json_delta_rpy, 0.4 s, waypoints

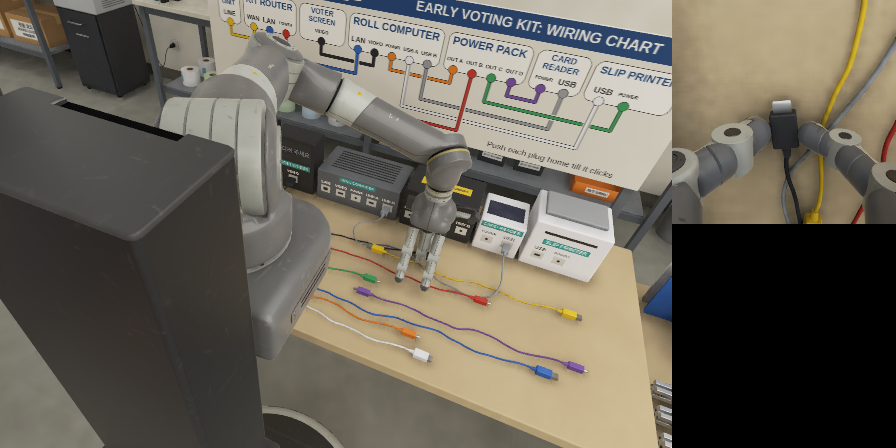R 554 -201 23, 2 -2 -100, -100 0 -2, 20, tips 0 -22 176, 30 125 157, 0 21 178, -30 124 157. Base. Camera -259 -245 775, 71 25 -66, 38 -92 6

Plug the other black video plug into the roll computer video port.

{"arm": {"position": {"x": 0.5, "y": 0.9, "z": -3.9}, "rotation": {"roll": 0.1, "pitch": -0.1, "yaw": 0.0}, "grip": 0.01, "thumb": {"thumb_x": 0.0, "thumb_y": 10.1, "thumb_z": -3.7}, "index": {"index_x": 0.0, "index_y": -7.0, "index_z": 6.0}, "middle": {"middle_x": 0.0, "middle_y": -14.1, "middle_z": -4.7}, "ring": {"ring_x": 0.0, "ring_y": -5.0, "ring_z": 4.0}}}
